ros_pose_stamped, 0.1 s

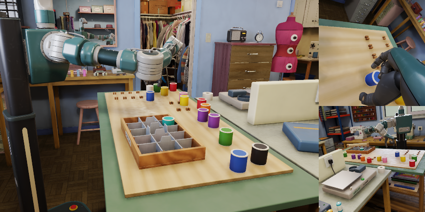R 488 -183 121, -2 0 -100, -31 95 0, 39, tips 15 9 124, 15 84 125, 6 43 74, -10 40 66, -21 39 60. Base. Camera -282 -1132 369, 63 72 -29, 76 -65 1
pose: {position: {x: 0.4884, y: -0.1826, z: 0.1208}, orientation: {x: 0.158, y: -0.987, z: 0.000, w: 0.008}}
gripper: {position: 0.0393}
thumb: {thumb_x: 0.0154, thumb_y: 0.0093, thumb_z: 0.1240}
index: {index_x: 0.0150, index_y: 0.0840, index_z: 0.1253}
middle: {middle_x: 0.0063, middle_y: 0.0433, middle_z: 0.0737}
ring: {ring_x: -0.0099, ring_y: 0.0401, ring_z: 0.0659}
little: {little_x: -0.0211, little_y: 0.0389, little_z: 0.0597}
base: {forward: 0.0000, left: 0.0000, turn_left: 0.000}

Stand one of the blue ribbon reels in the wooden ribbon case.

pose: {position: {x: 0.5125, y: -0.1407, z: 0.1151}, orientation: {x: 0.167, y: -0.986, z: -0.001, w: 0.003}}
thumb: {thumb_x: 0.0154, thumb_y: 0.0094, thumb_z: 0.1240}
index: {index_x: 0.0151, index_y: 0.0847, index_z: 0.1253}
middle: {middle_x: 0.0063, middle_y: 0.0433, middle_z: 0.0738}
ring: {ring_x: -0.0100, ring_y: 0.0401, ring_z: 0.0657}
little: {little_x: -0.0207, little_y: 0.0389, little_z: 0.0598}
